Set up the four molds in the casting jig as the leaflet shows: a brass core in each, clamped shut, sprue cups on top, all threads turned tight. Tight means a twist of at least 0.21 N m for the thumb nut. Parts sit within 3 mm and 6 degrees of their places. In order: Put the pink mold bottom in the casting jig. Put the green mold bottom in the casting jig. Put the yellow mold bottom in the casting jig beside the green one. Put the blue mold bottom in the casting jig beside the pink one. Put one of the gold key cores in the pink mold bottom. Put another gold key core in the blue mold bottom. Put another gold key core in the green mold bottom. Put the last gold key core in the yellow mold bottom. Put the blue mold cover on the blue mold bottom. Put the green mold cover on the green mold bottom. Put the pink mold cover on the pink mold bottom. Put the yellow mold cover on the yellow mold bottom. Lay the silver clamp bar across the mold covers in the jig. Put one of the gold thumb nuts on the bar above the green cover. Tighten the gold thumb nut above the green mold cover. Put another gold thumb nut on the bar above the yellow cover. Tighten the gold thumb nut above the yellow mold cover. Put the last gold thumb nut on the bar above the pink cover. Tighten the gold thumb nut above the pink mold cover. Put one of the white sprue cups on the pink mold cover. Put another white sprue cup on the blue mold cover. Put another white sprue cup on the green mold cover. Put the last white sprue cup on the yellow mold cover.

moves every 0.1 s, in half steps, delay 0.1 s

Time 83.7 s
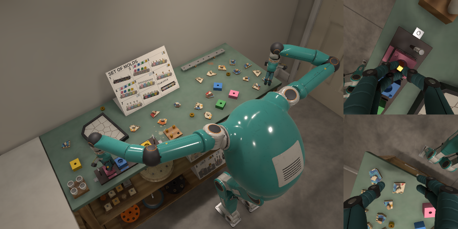C549 R631806579500600500458500409067t500457645i512542647m488542647e700761554 L393819440502600497412503548001t500510645i512488648m488497644e461755414

Lt500503500i500497500m500496500
Lt500504500i500496500m500495501
Lt500508500i500494499m500490501
Lt500508500i500495499m500490502
Lt500507500i500498499m500492502
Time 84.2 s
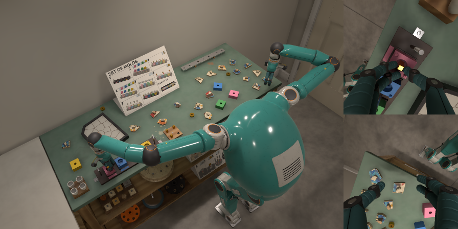C549 R631806579500600500458500409067t500457645i512542647m488542647e700761554 L393819440502600497412504548013t500516645i512483647m488490645e461755414

Lt500505500m500495502
Li500501500m500497501
hold
hold
L500478500t500499500
L500454500
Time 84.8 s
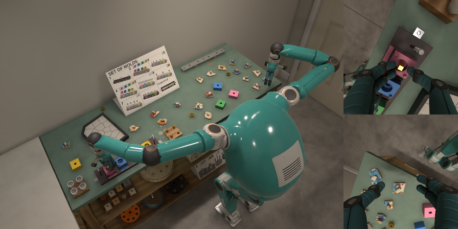C549 R631806579500600500458500409067t500457645i512542647m488542647e700761554 L393818440502600497412504548022t500522645i512482647m488483647e461755414

L507434505t500497500
L522428516
L546442538500498500500
L570466555t500499500
L585484571500498500500
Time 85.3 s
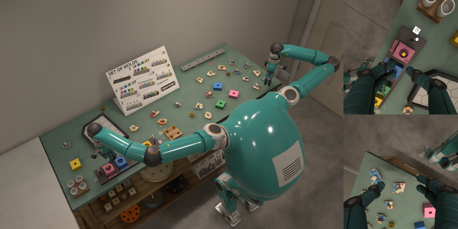C549 R631806579500600500458500409067t500457645i512542647m488542647e700761554 L400802447502600497412503547019t500519645i512482647m488483647e464753410

L590494576
L595500579502498500500e507506486
L595502577
L595500577502498498500
L595502579502498498500
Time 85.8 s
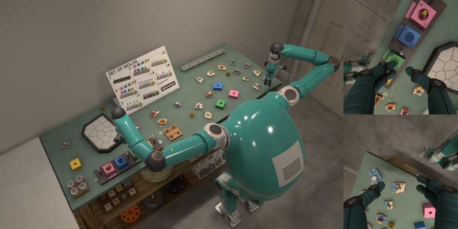C549 R631806579500600500458500409067t500457645i512542647m488542647e700761554 L425801467500600497411501546019t500519645i512482647m488483647e466753407

L596502581502498500500
L595502579
L595500577502498498500
L595500577502498498500
L593500577502498500500
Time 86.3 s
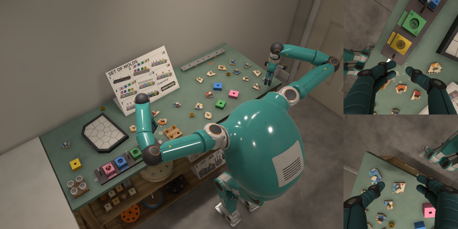C549 R631806579500600500458500409067t500457645i512542647m488542647e700761554 L452801489500600498410501544019t500519645i512482647m488483647e460752417

L595502579e474486574
L588508574502498500500
L581520568
L558544546502498498500
L532560526
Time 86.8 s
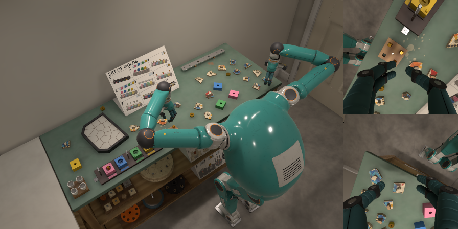C549 R631806579500600500458500409067t500457645i512542647m488542647e700761554 L477804509499600499410500543019t500519645i512482647m488483647e454750438

L513564512
L505554503
L500530500
hold
hold
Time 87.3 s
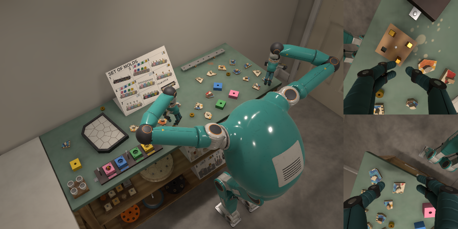C549 R631806579500600500458500409067t500457645i512542647m488542647e700761554 L479817511500600500409500542019t500519645i512482647m488483647e453752441

hold
L505512495
L508526490
L506532491500502500500
L503532495
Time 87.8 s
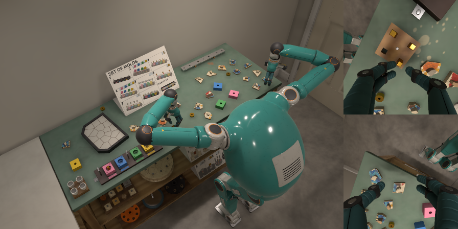C549 R631806579500600500458500409067t500457645i512542647m488542647e700761554 L481822509500600500410500543019t500519645i512482647m488483647e453754440

L500520500
hold
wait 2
Lt500496501i500505500m500505500
hold
Lt500495500i500506500m500505500
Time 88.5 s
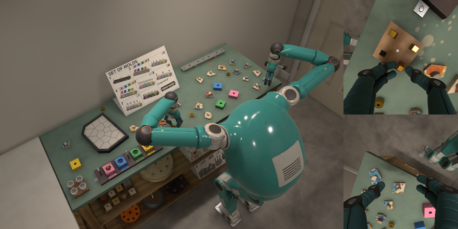C549 R631806579500600500458500409067t500457645i512542647m488542647e700761554 L481824509500600500410500543014t500516646i512485647m488486647e453754441

Lt500494500i500506500m500506500
Lt500494500i500506500m500506500
Lt500494500i500503500m500506500
Lt500500499i500501499m500506499
Lt500496498i500505498m500502499
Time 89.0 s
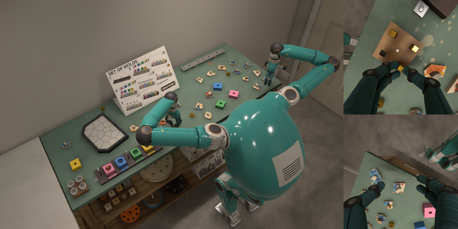C549 R631806579500600500458500409067t500457645i512542647m488542647e700761554 L481824509500600500410500543004t500512646i512488648m488493647e453754440

L500500500t500493497i500508497m500503498
Lt500491497i500509497m500503498
hold
Li500510496
Li500511496
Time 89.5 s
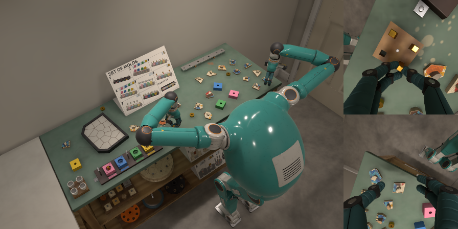C549 R631806579500600500458500409067t500457645i512542647m488542647e700761554 L481824509500600500410500543000t500510646i512488648m488497645e453754441

hold
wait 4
L500478500
L500452500
L500422500
L500402498e511468494
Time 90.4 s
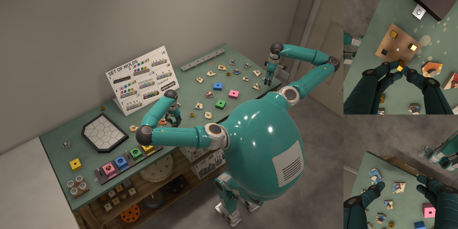C549 R631806579500600500458500409067t500457645i512542647m488542647e700761554 L481817509500600500410500543000t500510646i512488648m488497645e453752439

L495406493
L483426485
L457456466
L434480446
L420494434
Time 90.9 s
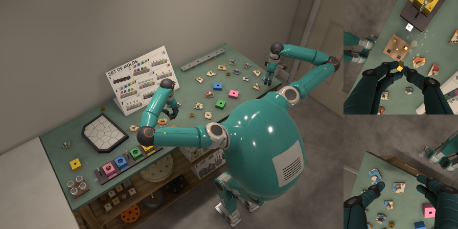C549 R631806579500600500458500409067t500457645i512542647m488542647e700761554 L474797504500600500410500543000t500510646i512488648m488497645e456749429

L410498428
L408500426
L410502426
L408500425500502502500
L408500425e522514457
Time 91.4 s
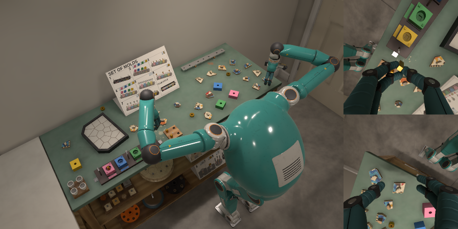C549 R631806579500600500458500409067t500457645i512542647m488542647e700761553 L449797484501600500410500543000t500510646i512488648m488497645e464752410

L408500425
L410500428
L408500426
L408500426
L415502431
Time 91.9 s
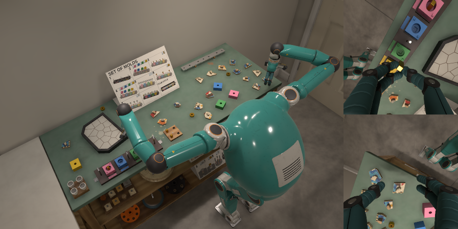C549 R631806579500600500458500409067t500457645i512542647m488542647e700761553 L423797463501600501410500544000t500510646i512488648m488497645e467754404

L425510441
L447532459
L469554478
L486558493e501508496
L498550498e499510496
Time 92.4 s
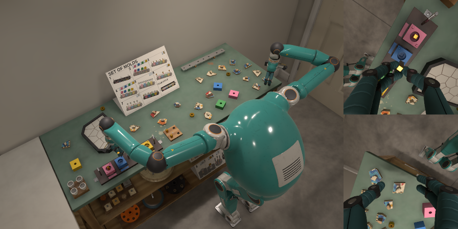C549 R631806579500600500458500409067t500457645i512542647m488542647e700761554 L408805450500600500410500544000t500510646i512488648m488497645e467754405

L500530502
hold
hold
hold
L500510500498498498500
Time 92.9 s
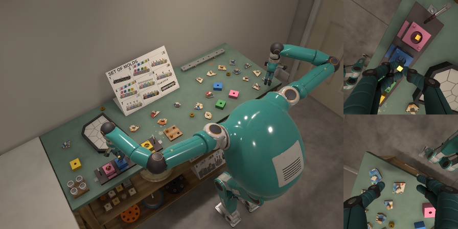C549 R631806579500600500458500409067t500457645i512542647m488542647e700761554 L408811451500600500410500544000t500510646i512488648m488497645e467755404

L498522502495494497500
L498528502493494495500
L498526500495494495500
L500516500498496498500t500494498i500512495
hold
